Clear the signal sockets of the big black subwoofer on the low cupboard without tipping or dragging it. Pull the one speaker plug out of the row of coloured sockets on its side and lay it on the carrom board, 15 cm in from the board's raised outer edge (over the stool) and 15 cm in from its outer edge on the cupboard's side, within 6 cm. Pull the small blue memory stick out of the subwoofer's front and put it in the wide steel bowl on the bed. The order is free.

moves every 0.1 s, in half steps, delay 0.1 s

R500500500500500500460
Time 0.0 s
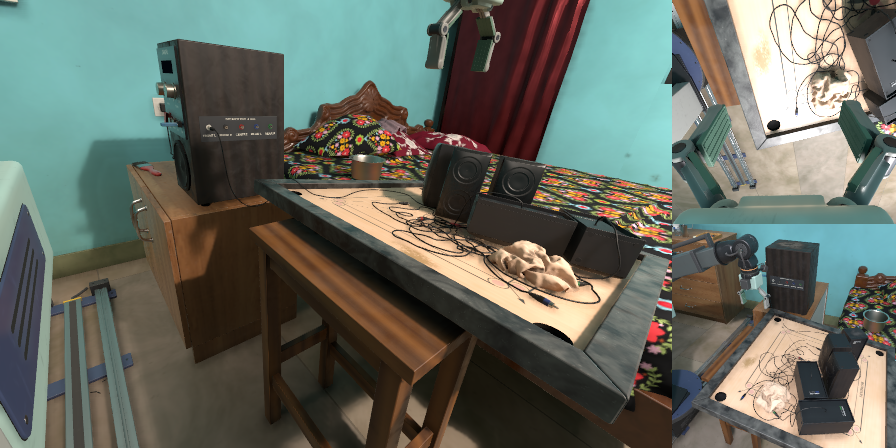C524 R547491382501600507584495554096e528442363

R488502507503500499460
R471506519506498499460
R447510537509498497460
R426512549515498496471
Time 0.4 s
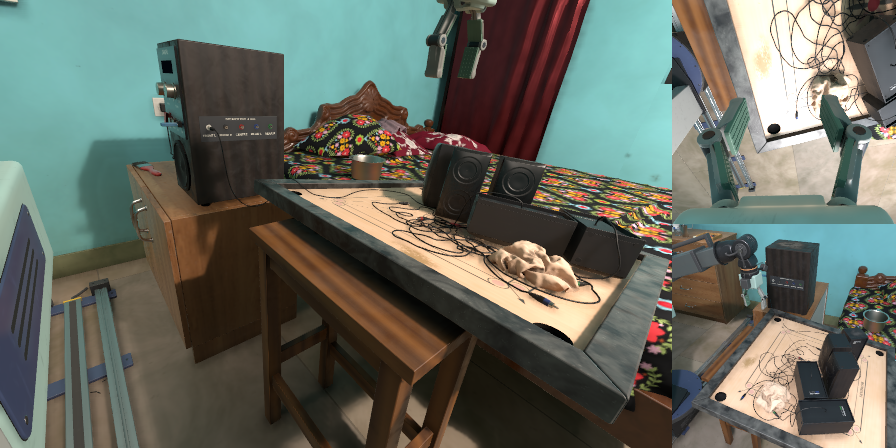C524 R542492385502599510584493554049e523443363

R410514560518498498500
R401516566520496499500
R397518568520494499500
R396518570522494500500
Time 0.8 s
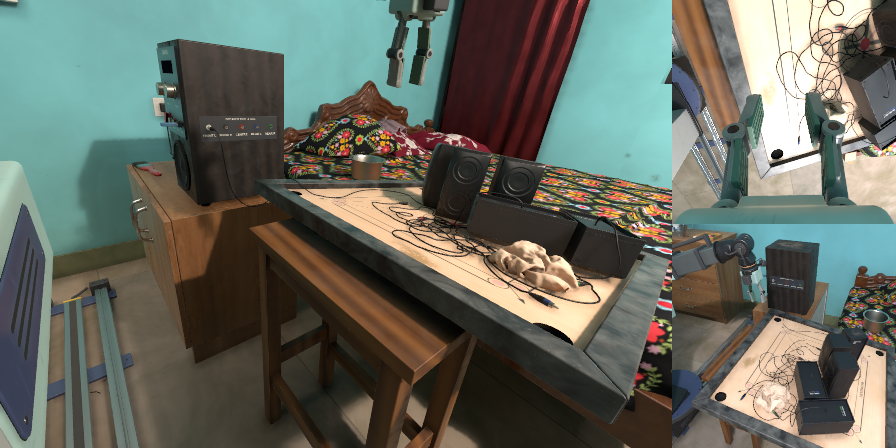C524 R525495397503598521582485555039e507446366

R394518569522494503500
R396520570522494507500
R396520570521494509500
R397520568519494511500
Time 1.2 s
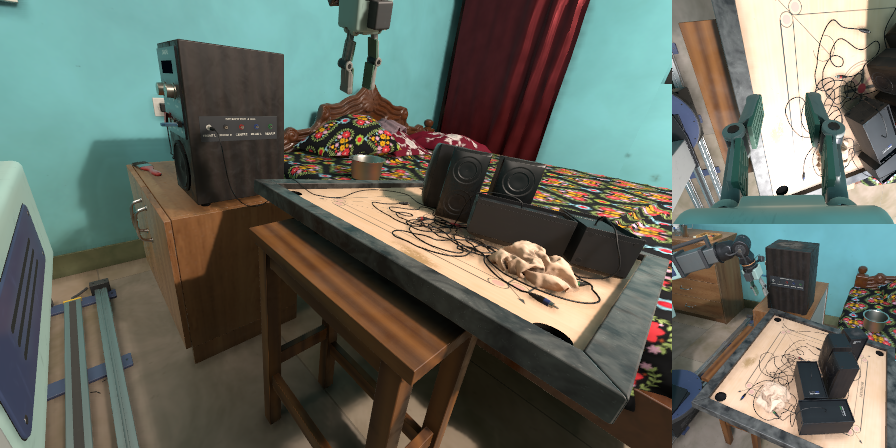C524 R506498409500594534581480555039e492451370

R394520569519492511500
R395522567520492513500
R394522569519492515500
R397522568518492517500
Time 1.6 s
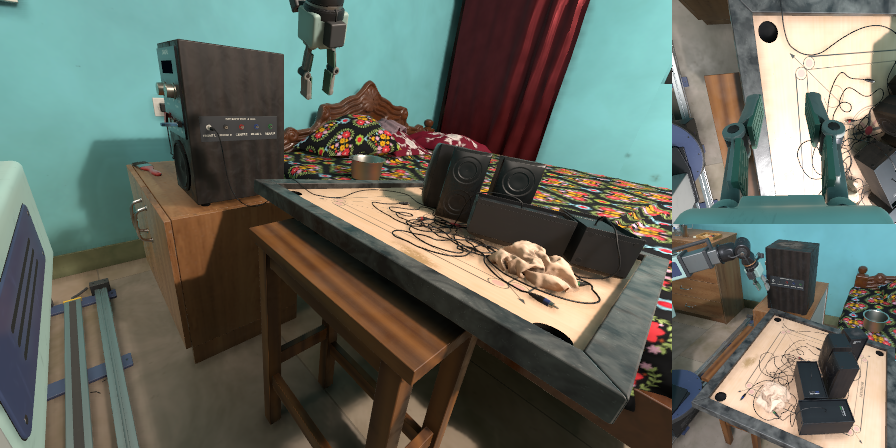C524 R486502421491589544580480557039e480457375

R396524570517492518500
R395524567516492520500
R395526567514492522500
R395524567514492522500
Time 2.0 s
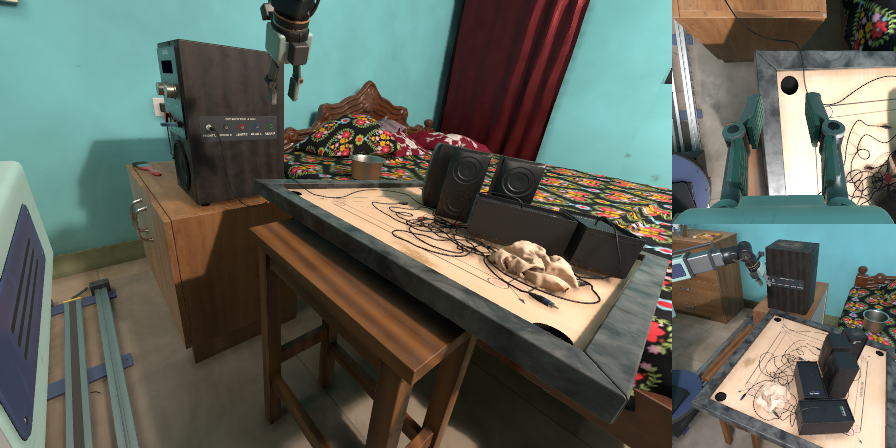C524 R467506433479583552579484559039e470464381

R395526567513494523500
R394526569512494525500
R397526568512494525500
R398526566512494525500
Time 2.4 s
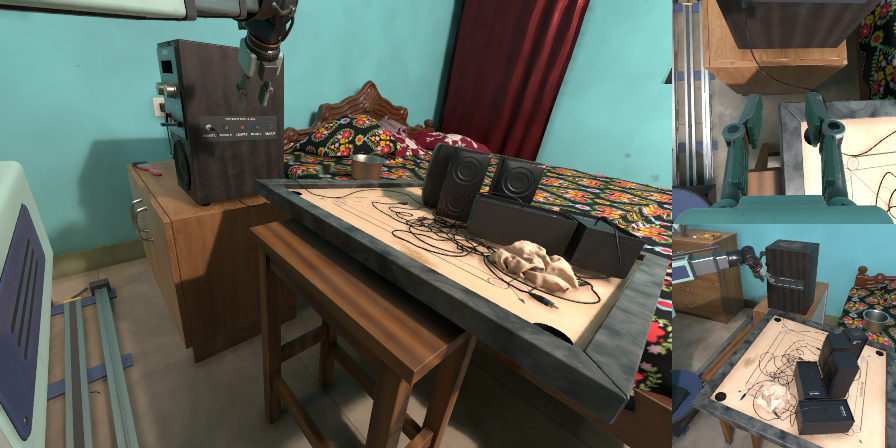C524 R448511446465575556579491561039e461472390

R408526559511494524500
R421522550507496522500
R440516539506498516500
R459512528504498512500
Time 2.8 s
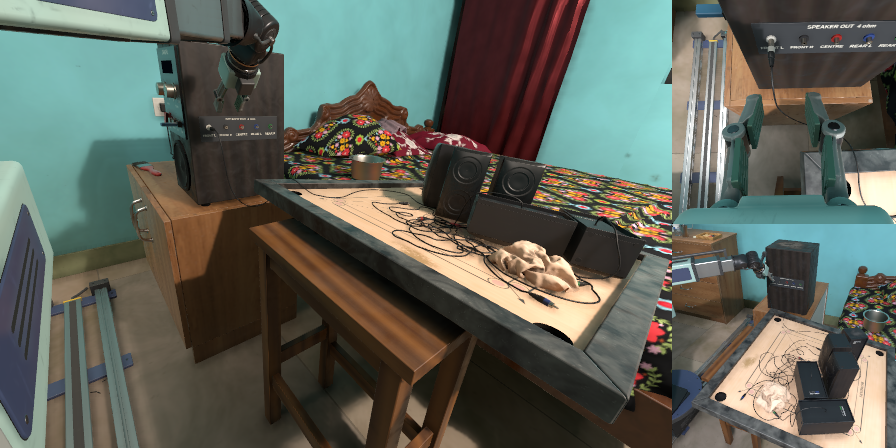C524 R432515455454566559578498563039e453479397

R476508518
R490504508
R496500502
hold
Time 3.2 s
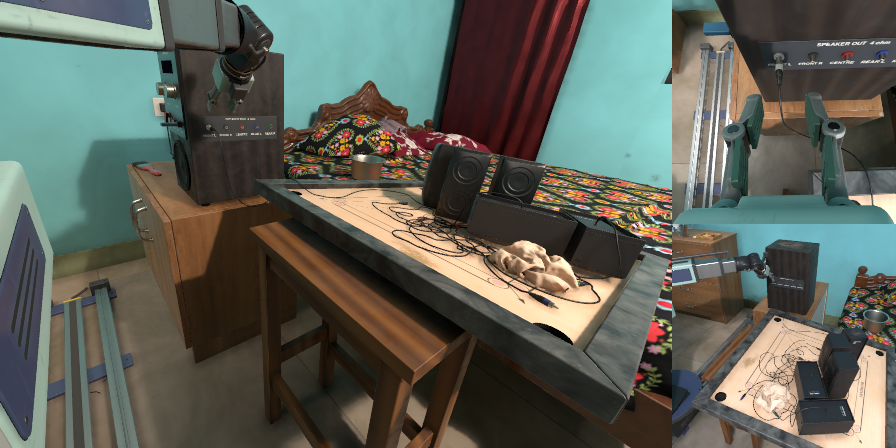C524 R429516457452564559577500563039e452481399

hold
R499504502
R488516511
R473532525500502500500
R461548541
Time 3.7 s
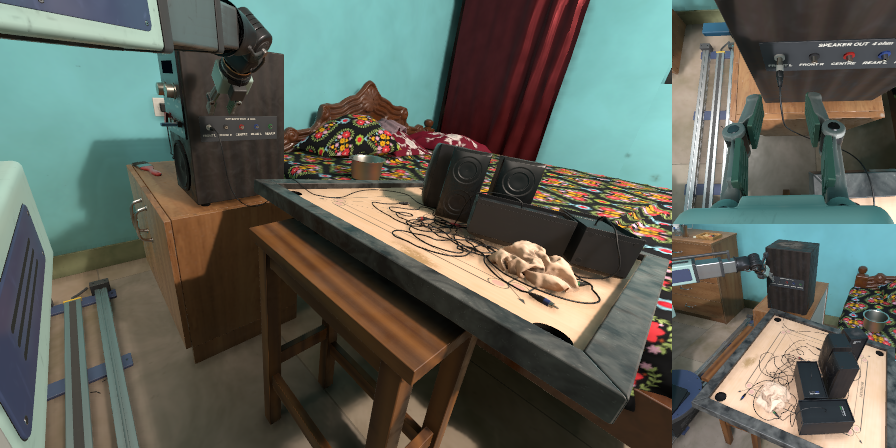C524 R427519459452564559578500563039e450483401

R453556548
R457554546
R463546540
R474532528
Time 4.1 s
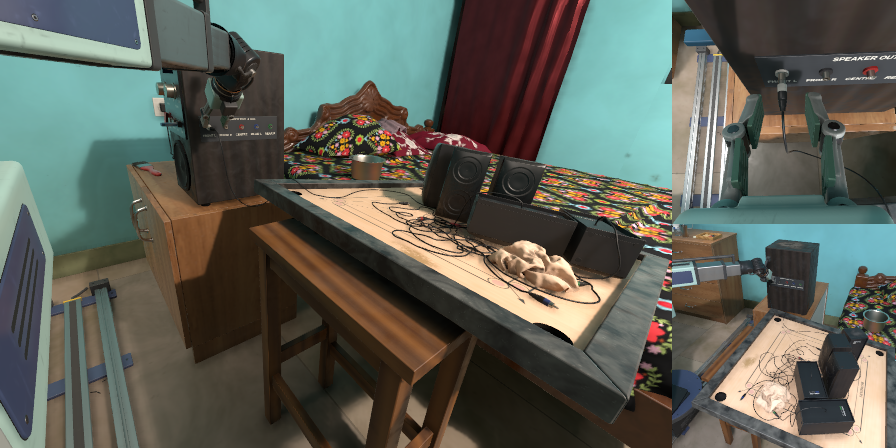C524 R419528467452564560578500563039e444491408

R485522519
R492510509
hold
hold
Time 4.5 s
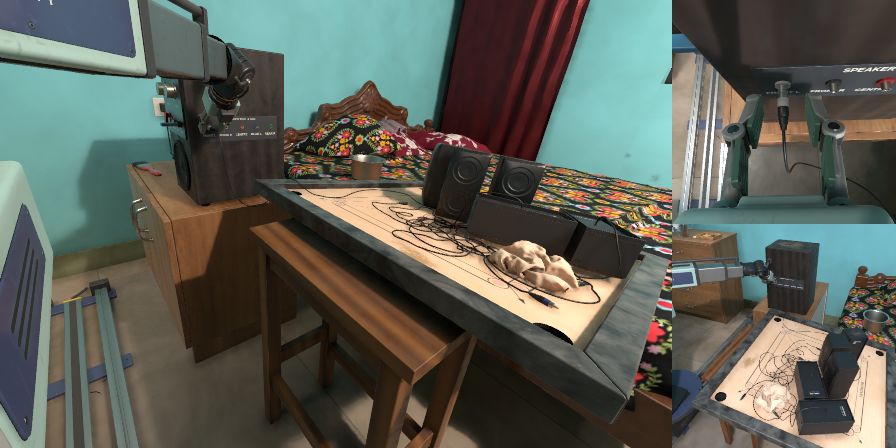C524 R417531470452564560578500563039e442493411

hold
R500500500501500503461
hold
hold
hold
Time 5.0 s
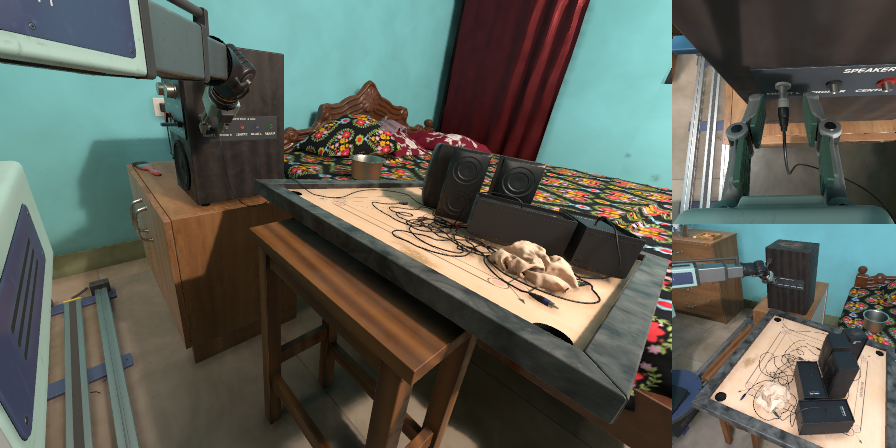C524 R417531470451564560578501563014e442493411

hold
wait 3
R503500499
R506500494
R508500491
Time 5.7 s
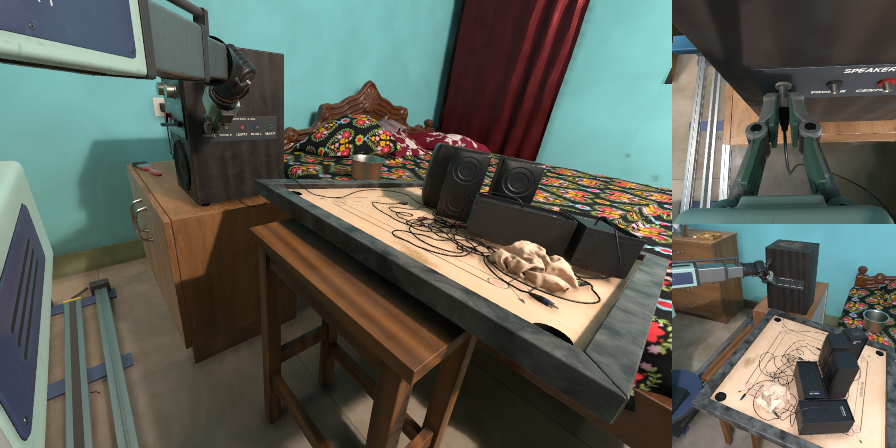C524 R417531470451564560578501563009e442493411

R511500488
R514500483
R516500479
R517500478
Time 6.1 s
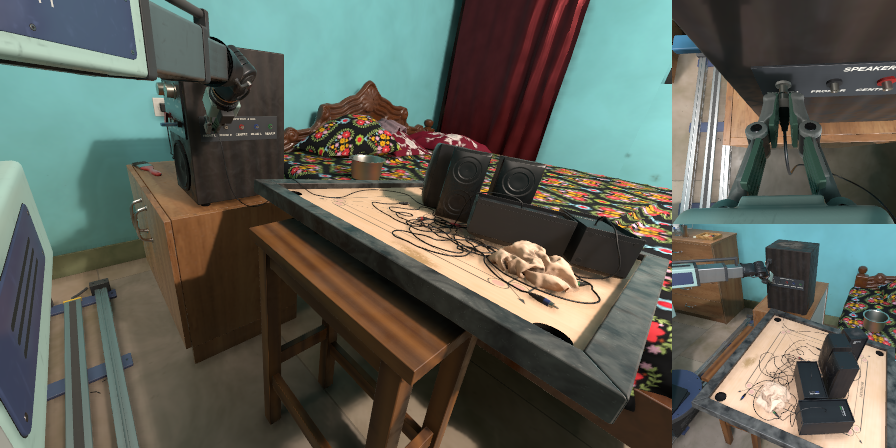C524 R418531469451563560578501563009e443494410

R517500478
R509500487
hold
hold
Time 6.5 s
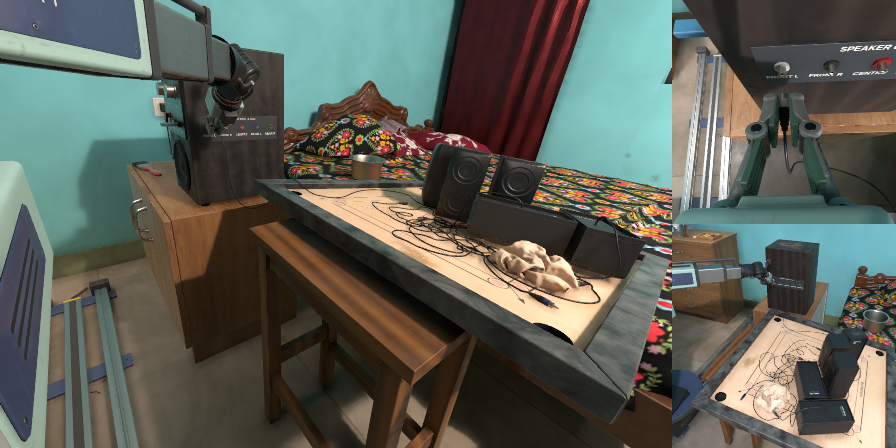C524 R421531466452564560578501563009e445493407

hold
hold
hold
R516500484
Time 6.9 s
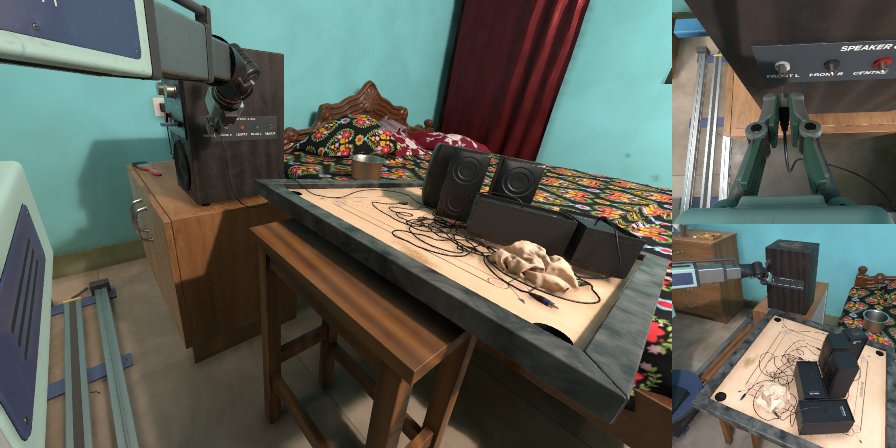C524 R420531466452564560578501563009e445493407

R533502465499502497500
R562504447496504495500
R581506443493506493500
R605510450488510489500
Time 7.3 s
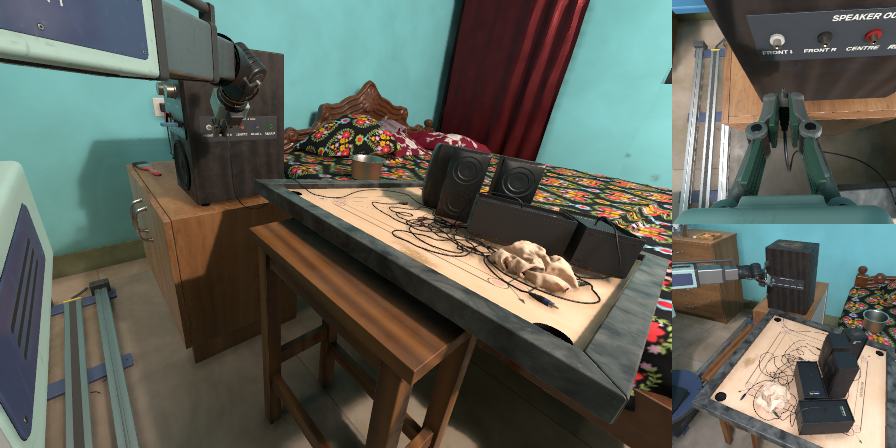C524 R430532458454566560579500561009e451493400

R618514461486514486500
R627516469482516483500
R629516476479518481500
R631516477479520481500
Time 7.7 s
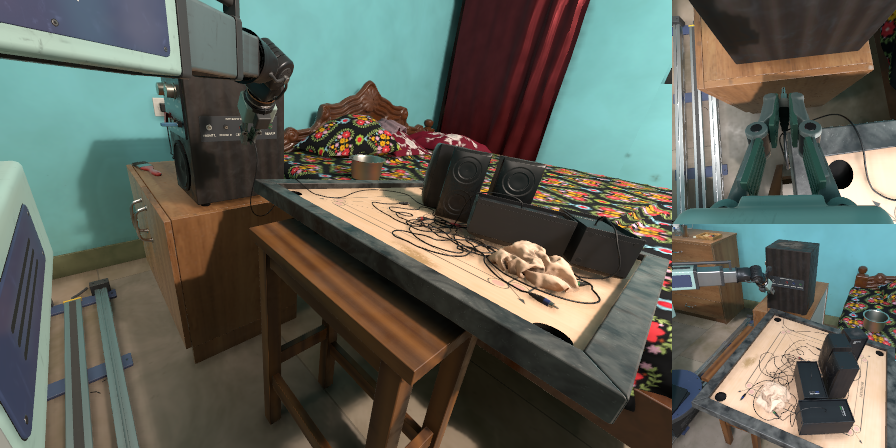C524 R452534452466575556584498554009e464490396

R631516477477520480500
R631518477476520482500
R629520476476520482500
R626532476478520483500
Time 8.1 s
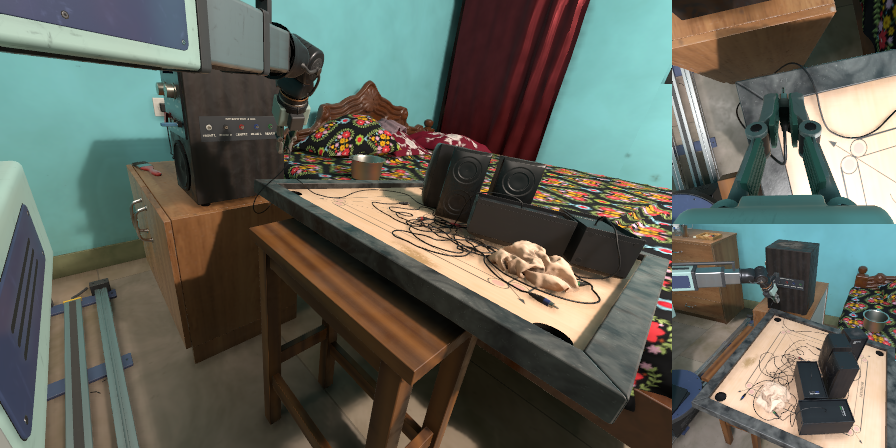C524 R476538448482586548590495543009e477488397

R618546478481520485500
R602568481483516489500
R582584482487512491500
R554586488
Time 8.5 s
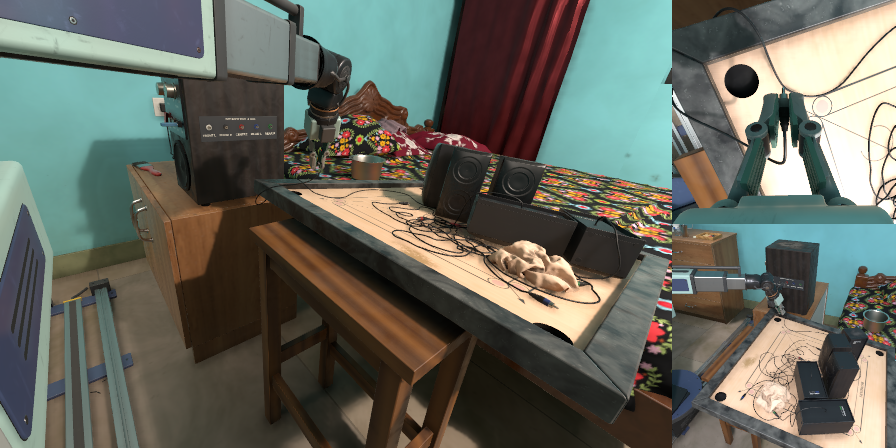C524 R495548444493591540593492535009e488495399

R534578492
R518558495
R509538497
R504518498
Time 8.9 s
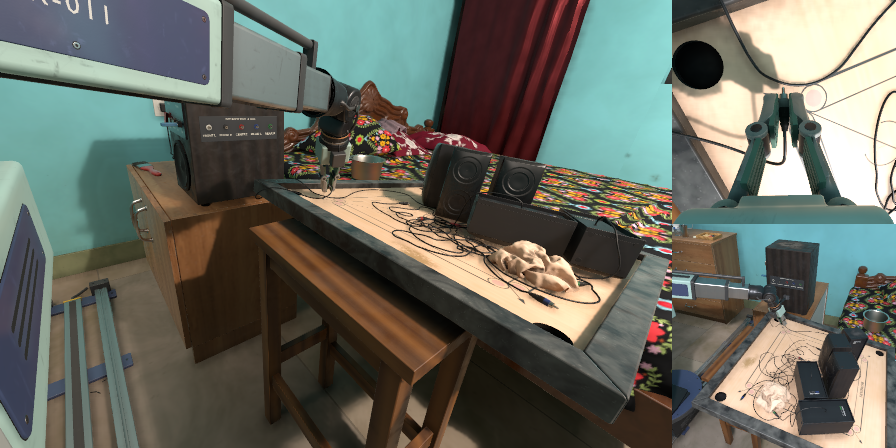C524 R500560443494592539594491534009e492504399

R503508499
hold
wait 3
R500504500
R500508500
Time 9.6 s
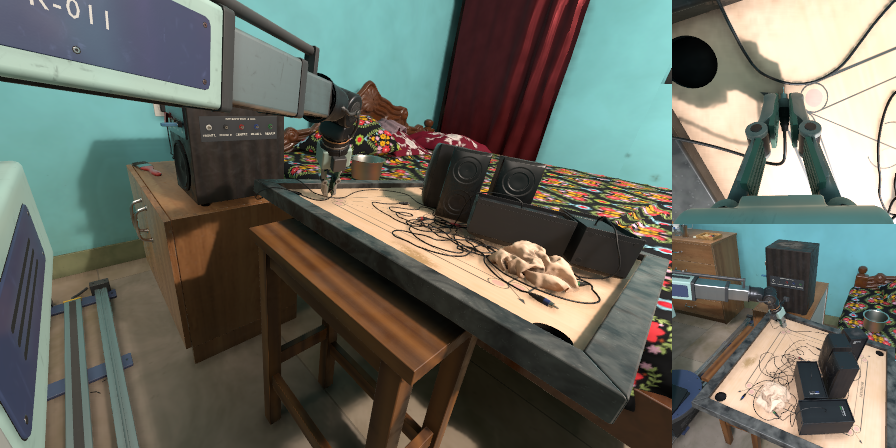C524 R500561443494592539594491534009e492505399

R500512500
R500512500
R500514500
R500514500
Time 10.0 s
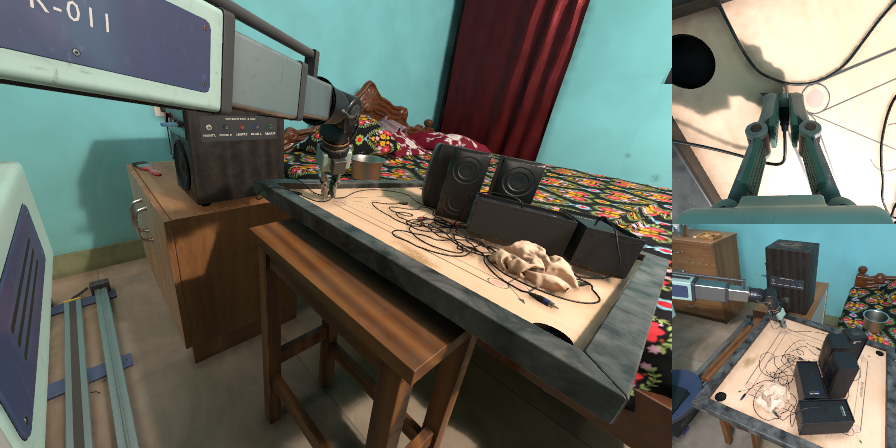C524 R500563443494592539594491534009e492507399

hold
R500500500
hold
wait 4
R500498500500500500520
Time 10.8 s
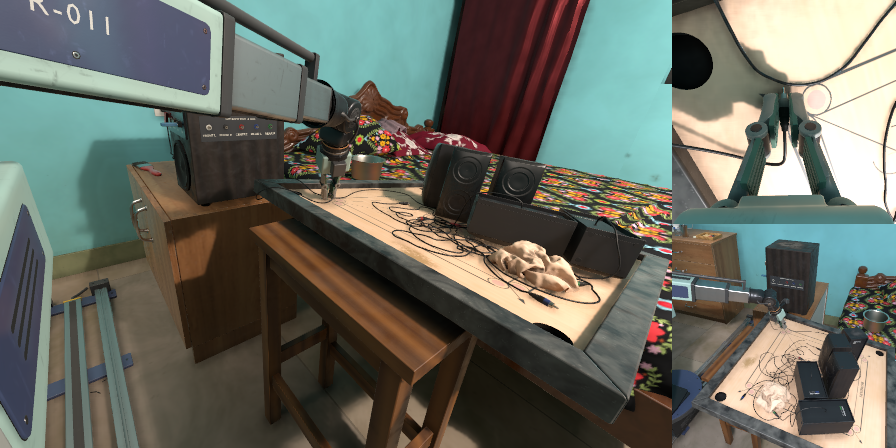C524 R500564443494592539594491534009e492508399

hold
R500496500
R498500499
hold
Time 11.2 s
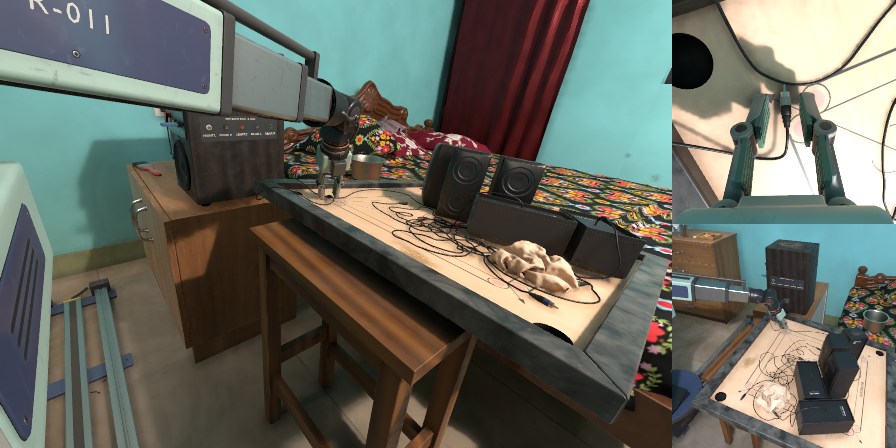C524 R500563443494592539594491534029e492507399

hold
hold
hold
hold
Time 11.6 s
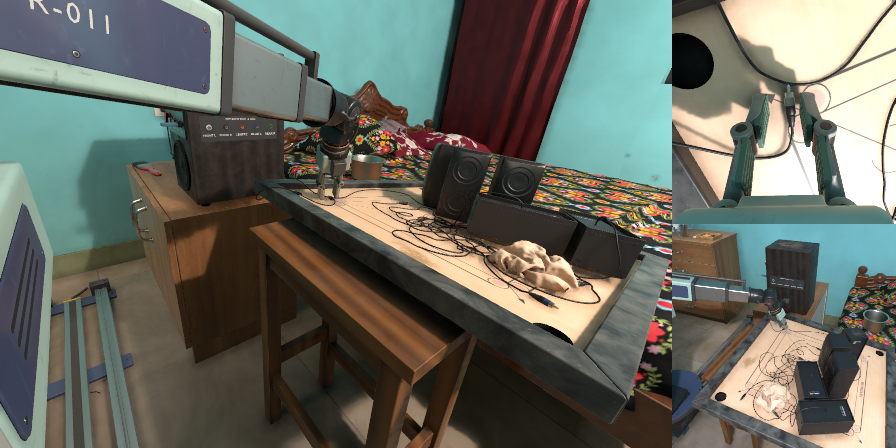C524 R500563443494592539594491534029e492507399

hold
hold
hold
hold
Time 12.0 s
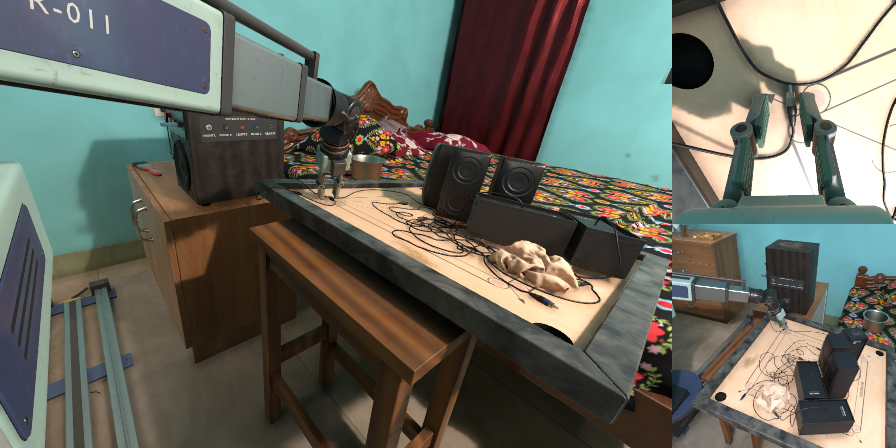C524 R500563443494592539594491534029e492507399

hold
hold
hold
hold
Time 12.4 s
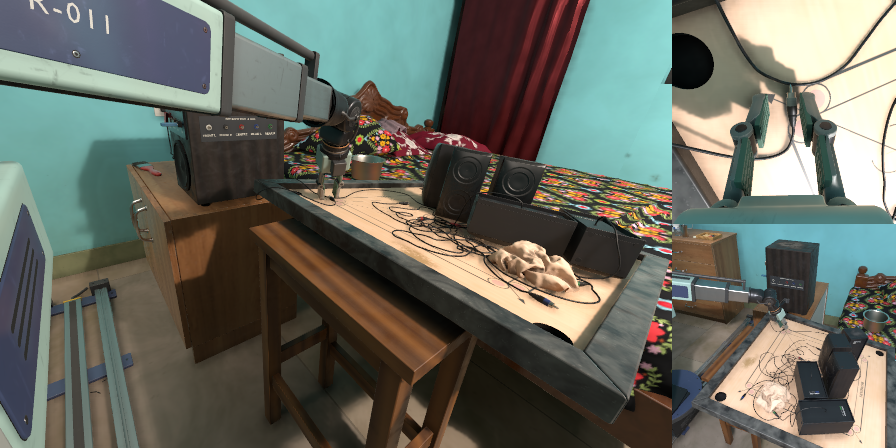C524 R500563443494592539594491534029e492507399

hold
hold
hold
hold
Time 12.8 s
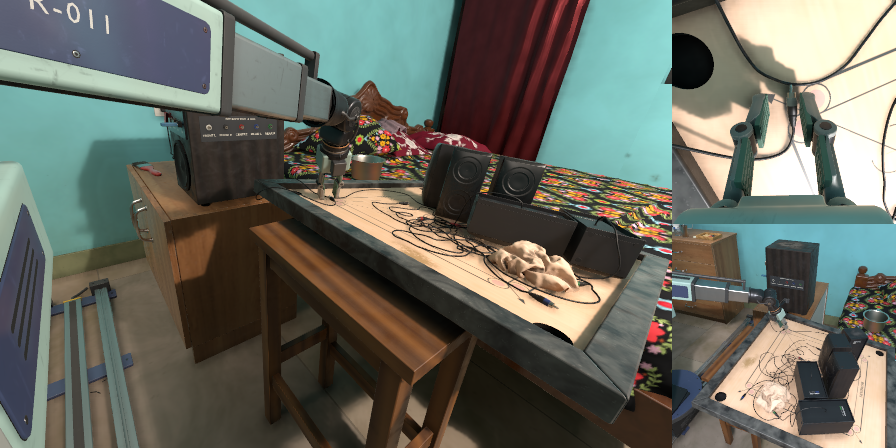C524 R500563443494592539594491534029e492507399

hold
R499478497500500500510
R498452492
R493420486498498499500
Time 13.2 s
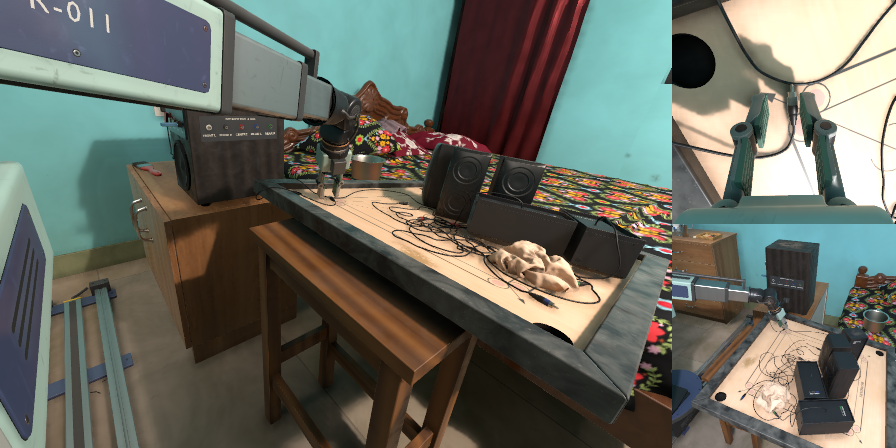C524 R500560442494592539594491534030e492504398

R482404483498492496500
R455400482498484492500
R427408483499474487500
R403426483498468484500
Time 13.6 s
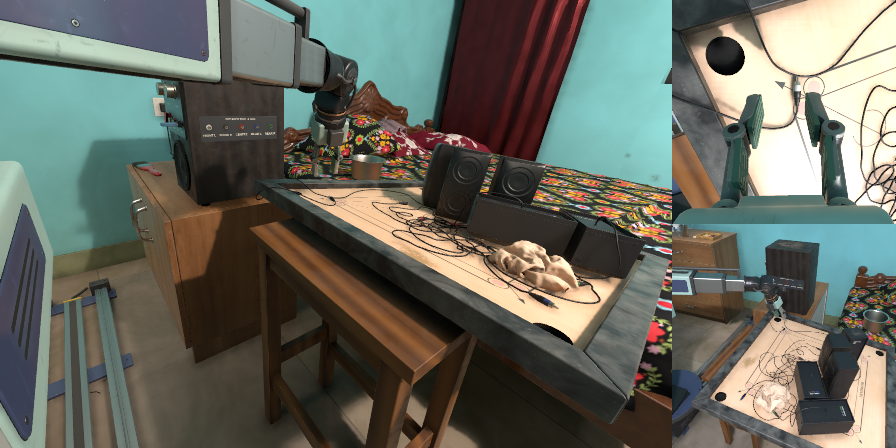C524 R493543439495593537590488542039e485489395

R391444487498462482500
R387456489498460482500
R385460488498458482500
R387460489499460480500
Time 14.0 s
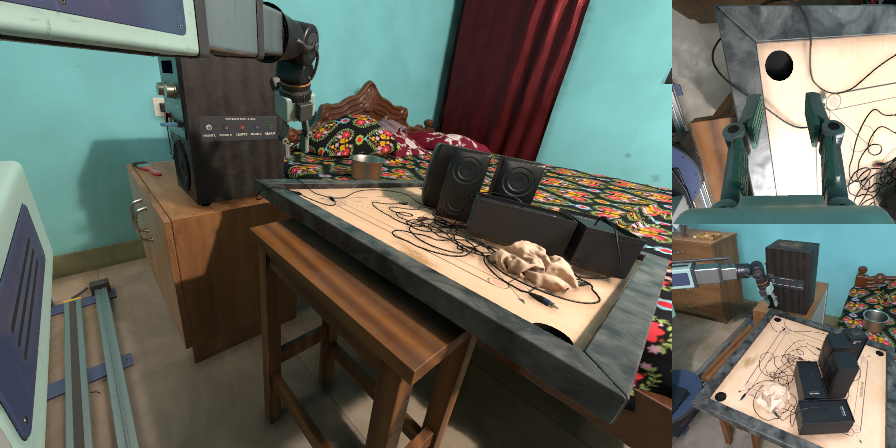C524 R473533437497594535575479562039e467481393

R388462488499460480500
R389462490501460481500
R390464492499458483500
R392466495498458482500
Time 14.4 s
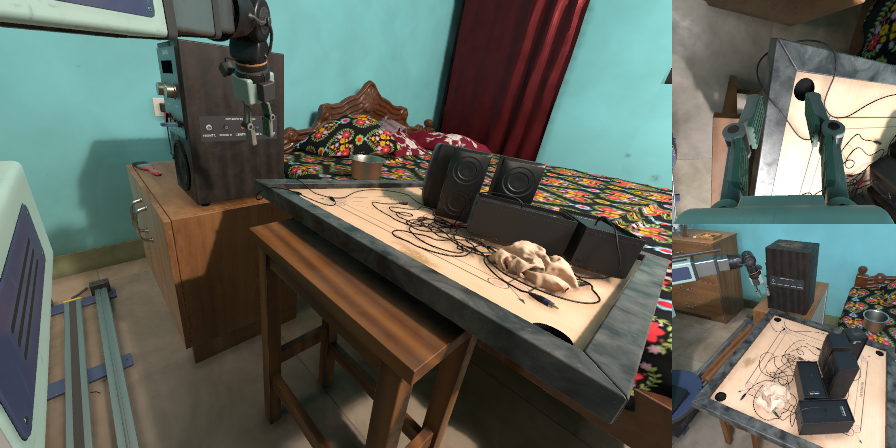C524 R453526434500594535554470579039e448475390

R396468498499460480500
R401472504497462479500
R403472508497462479500
R406476512497462476500
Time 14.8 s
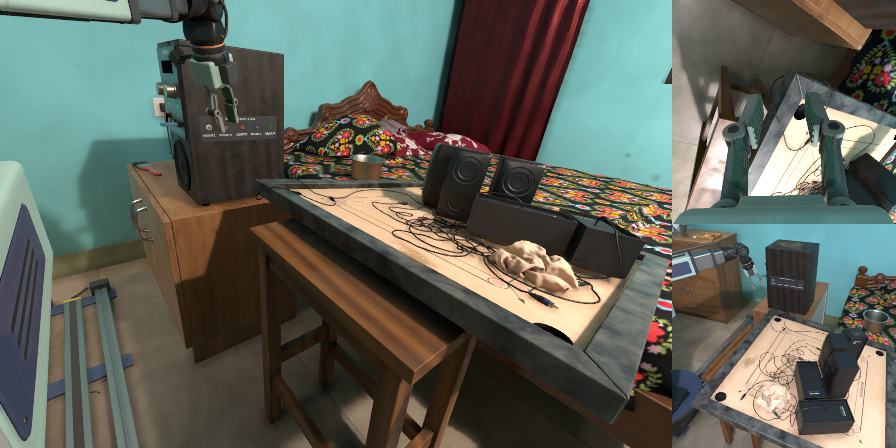C524 R434521434505594534528466590039e431470390

R409478514497462476500
R411482518497464476500
R413484522495464475500
R414486524494466472500
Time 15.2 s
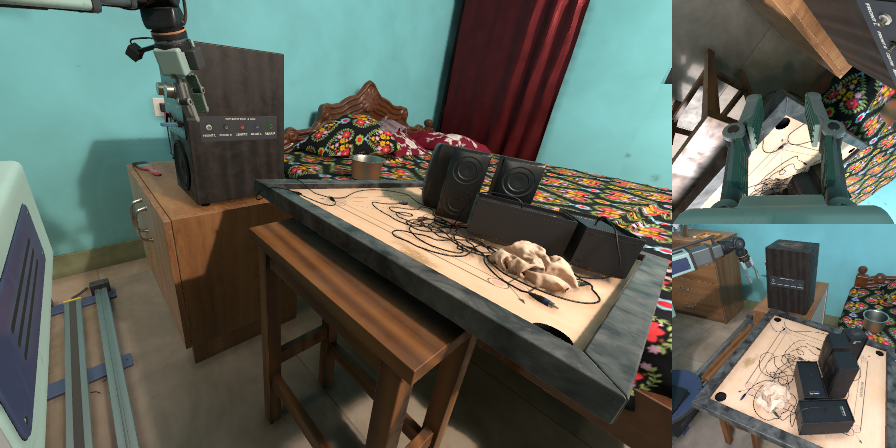C524 R418517437511593534501466594039e414468393

R416486528496466471500
R418488532496468471500
R419490535494468469500
R421494539495468468500
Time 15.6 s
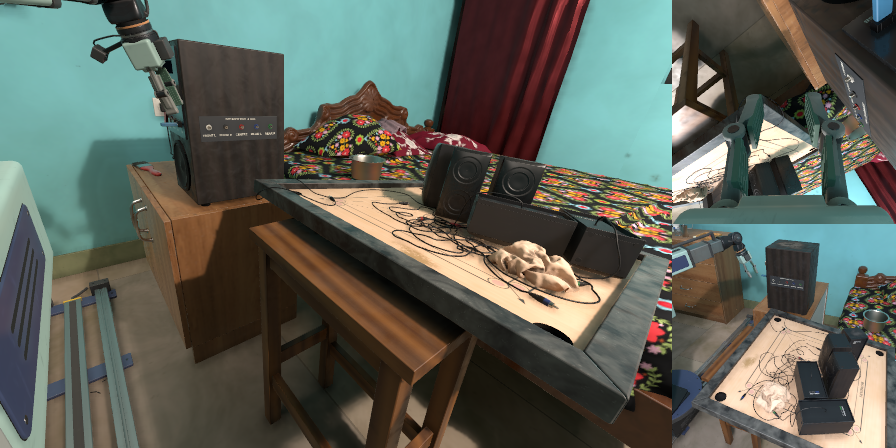C524 R403515443522591534476471593039e396466399

R423494540493470467500
R426496542493472467500
R427498545493474467500
R427500548494474465500
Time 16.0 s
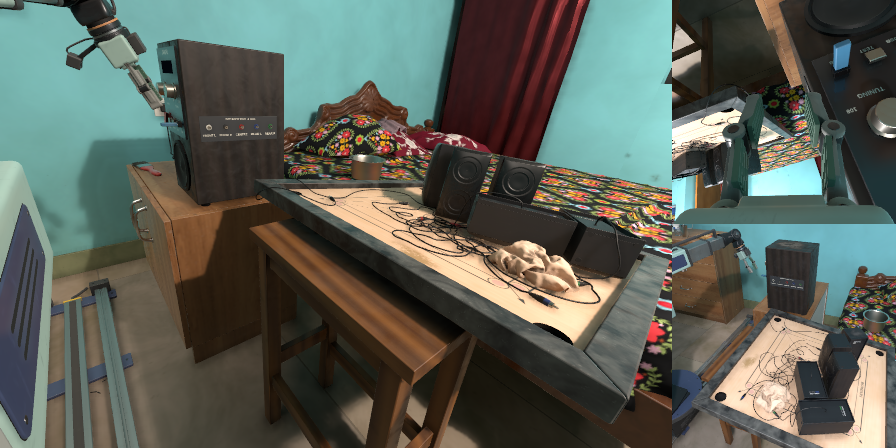C524 R389514450535587536454482587039e378468406

R432500548494476465500
R441500545495480468500
R453500538496484473500
R465502527496488481500
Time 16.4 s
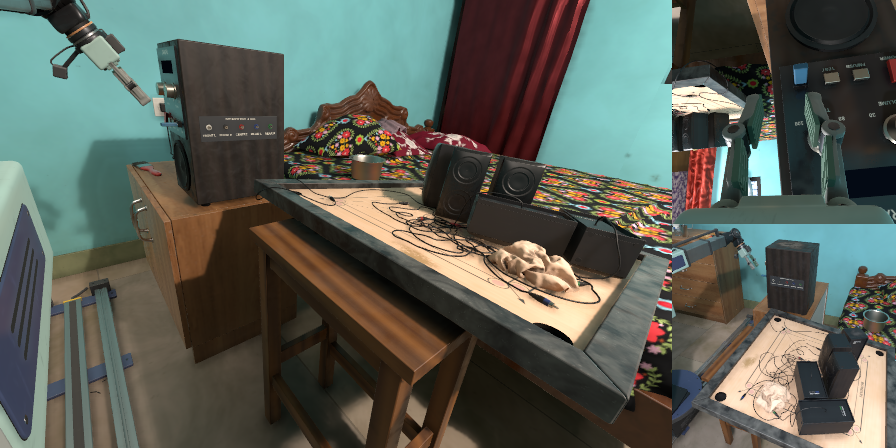C524 R378514458547579539441496580039e362471413

R476502518497492486500
hold
hold
hold
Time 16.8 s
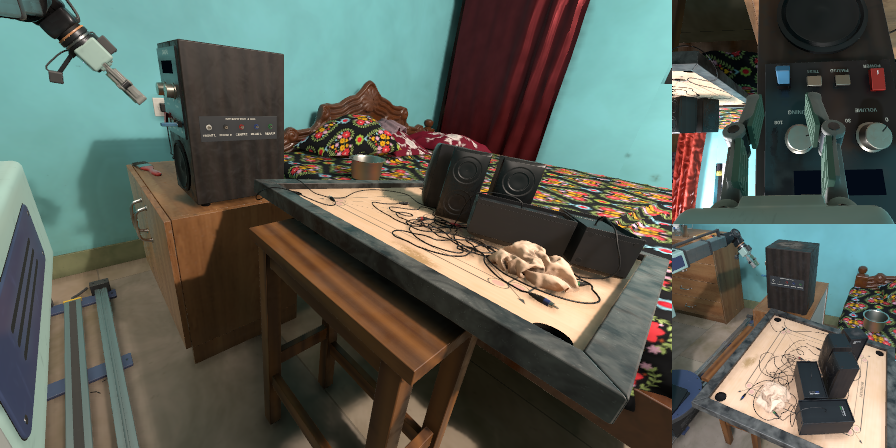C524 R375514460550577540438500578039e357473415

R512516508
R524534518
R537552527
R542562531502498501500
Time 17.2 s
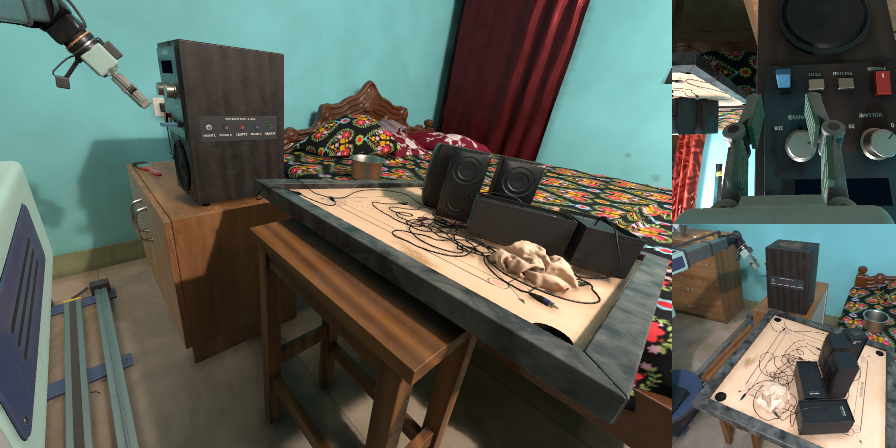C524 R378519463550577540438500578039e360477418

R542560528
R535550526
R524534518
R516522513
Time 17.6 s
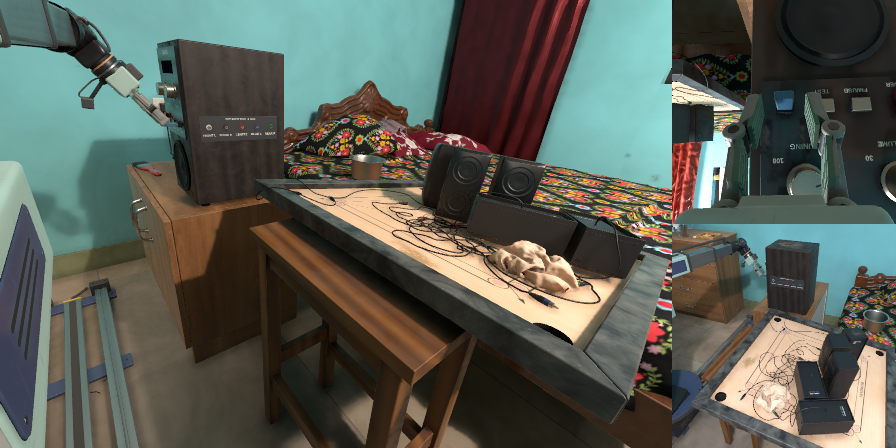C524 R385529468550577541437500578039e366485422

R508512506
hold
hold
hold
R498500499500500500461
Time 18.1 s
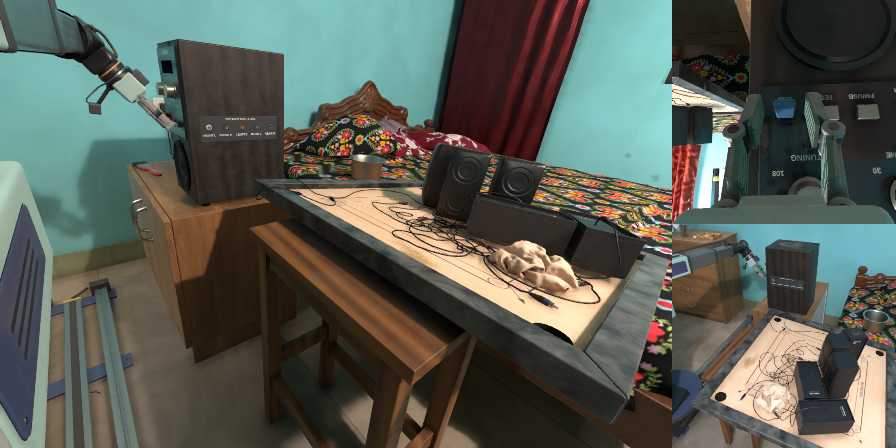C524 R386530469550577541437499578039e367486422

hold
hold
hold
hold
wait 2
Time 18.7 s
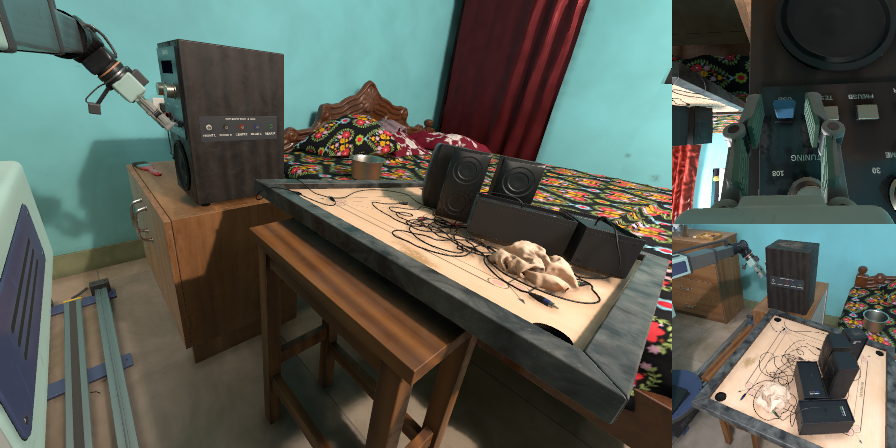C524 R386530468550577541437499578026e367486422

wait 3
R498500499
R495500497
R492500494
R488500489
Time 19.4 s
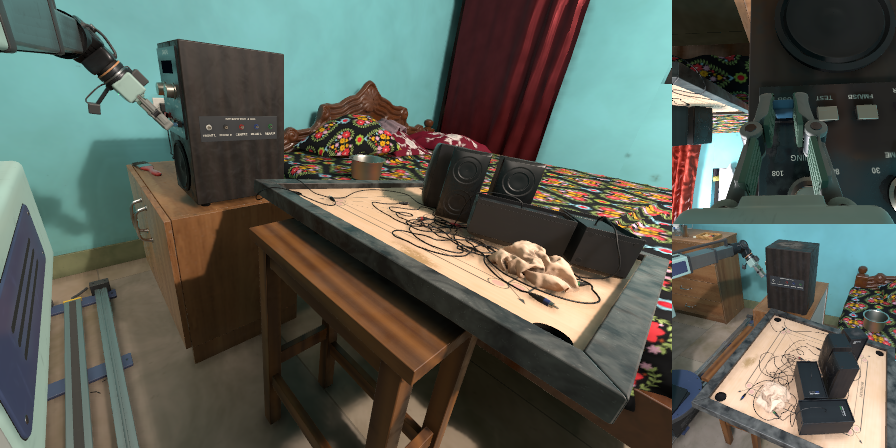C524 R386530468550577541437499578017e367486422

R484500487
R481500485
R479498481
R478498483
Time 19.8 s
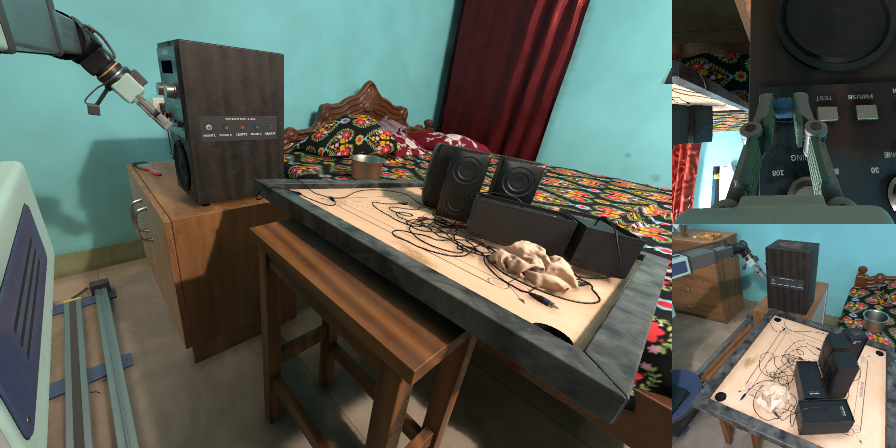C524 R385530468550576541437499578017e365487421

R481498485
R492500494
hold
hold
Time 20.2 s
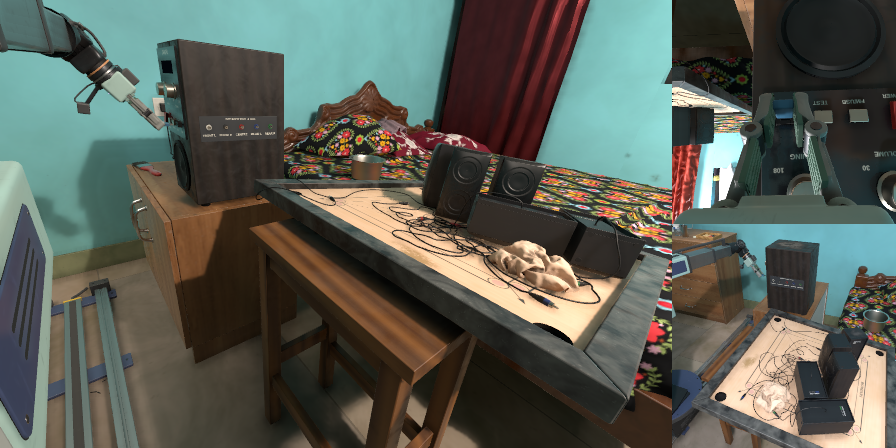C524 R381530465550577541437499578017e363486419

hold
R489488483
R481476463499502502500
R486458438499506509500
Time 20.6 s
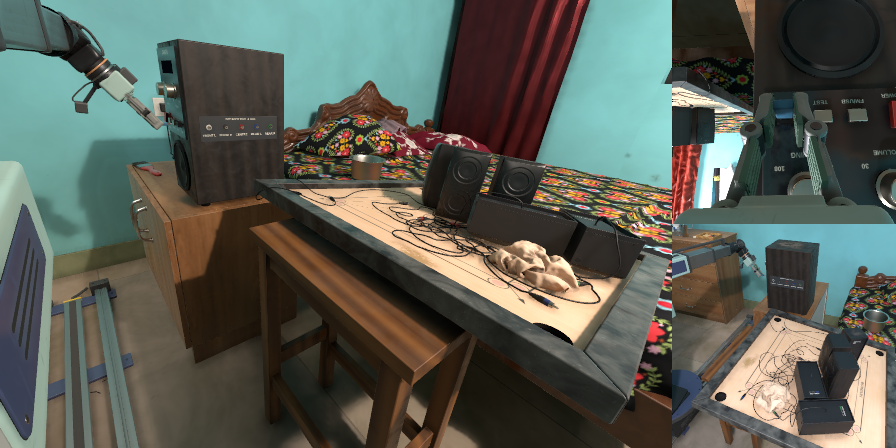C524 R380528463549577540437499578017e362485417

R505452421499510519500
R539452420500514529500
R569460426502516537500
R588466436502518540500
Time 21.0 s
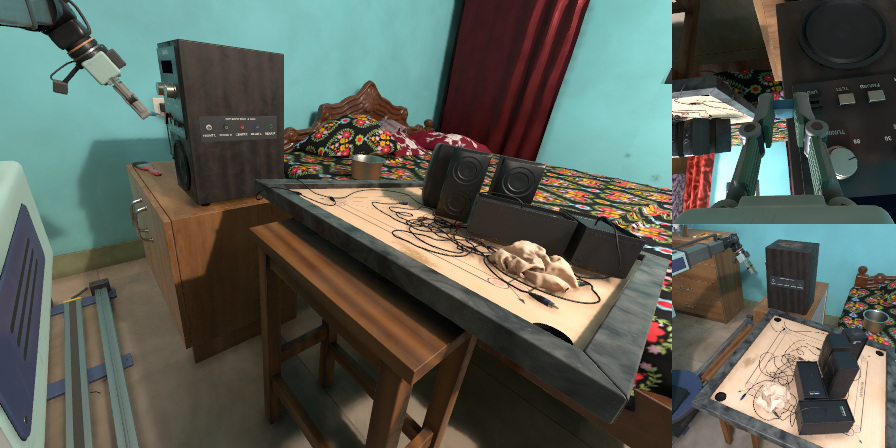C524 R385520449540584537444490582018e372474405

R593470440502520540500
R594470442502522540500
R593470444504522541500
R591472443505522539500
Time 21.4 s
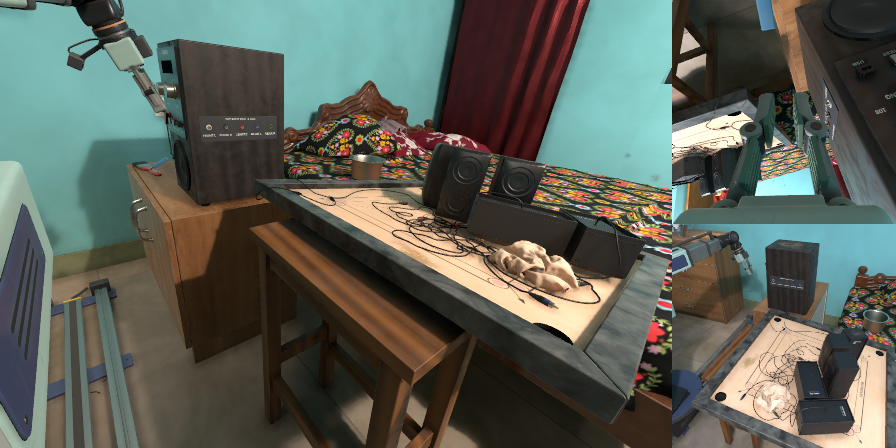C524 R402514438521591534460476588000e396466395

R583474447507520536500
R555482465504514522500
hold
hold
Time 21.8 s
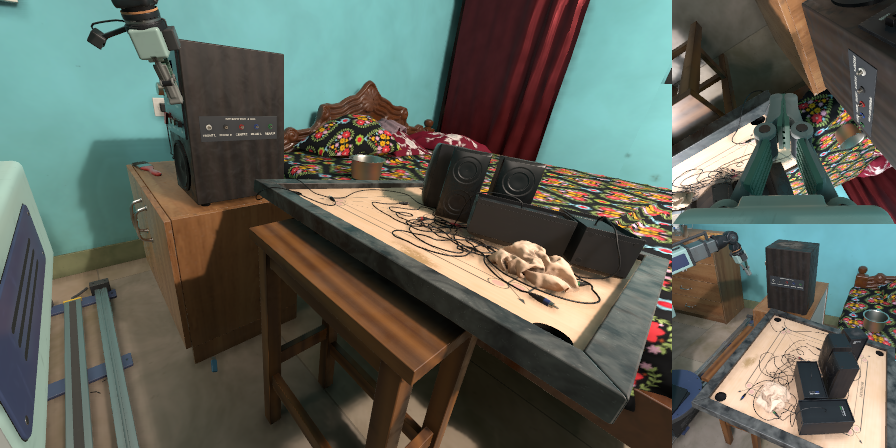C524 R413511431509593536473468591000e411463387

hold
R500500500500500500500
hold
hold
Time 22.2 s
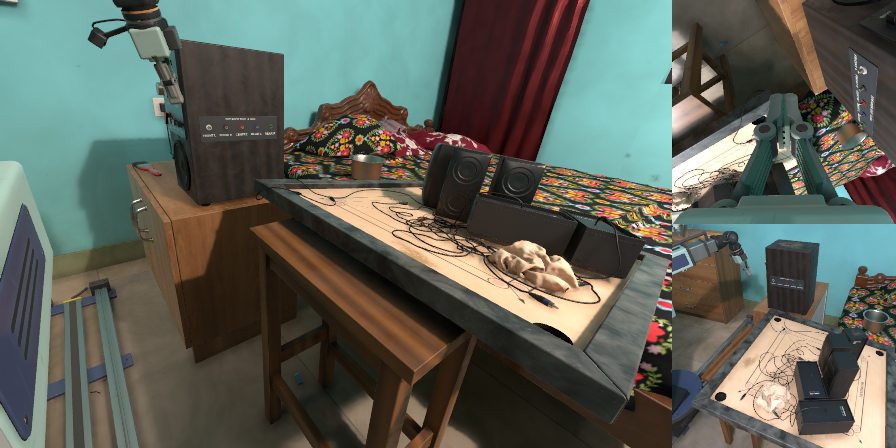C524 R413511431509593535473468591000e411463387

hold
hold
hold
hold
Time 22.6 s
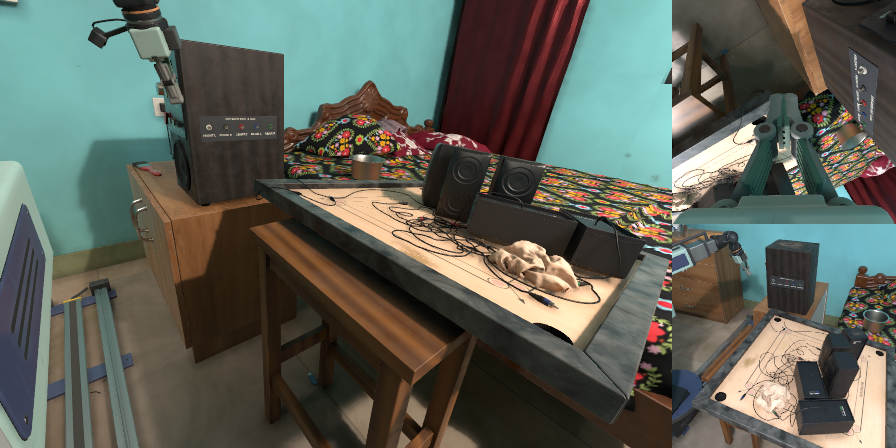C524 R413511431509593535473468591000e411463387

R497518486498500499540
R492540473496498499500
R487564455492496497500
R485580447489496498500
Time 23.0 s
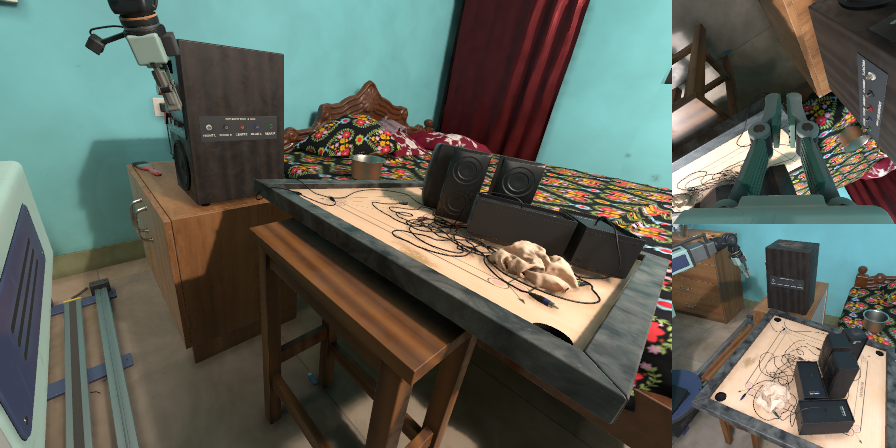C524 R412517427510594533472470591028e410467384

R482594437489496498500
R481600432488496499500
R479602431488496497500
R480602429488496497500
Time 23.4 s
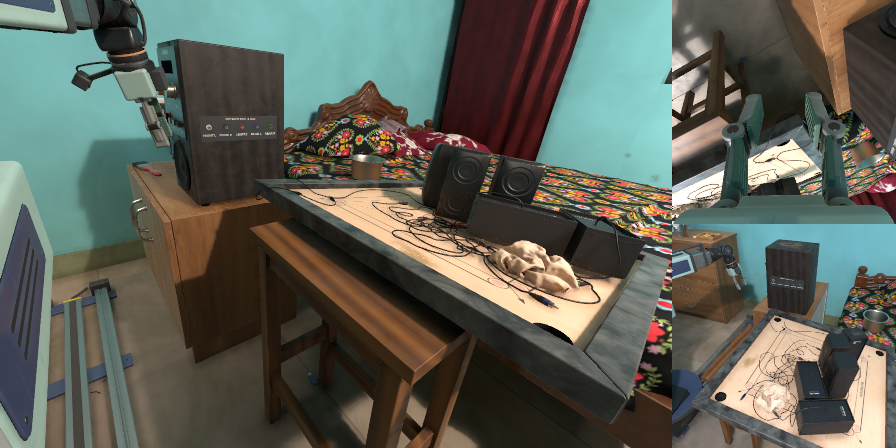C524 R409535415511596527469477592040e407481375

R479604431488496497500
R480604429487496498500
R479604431487496498500
R479604431487496498500
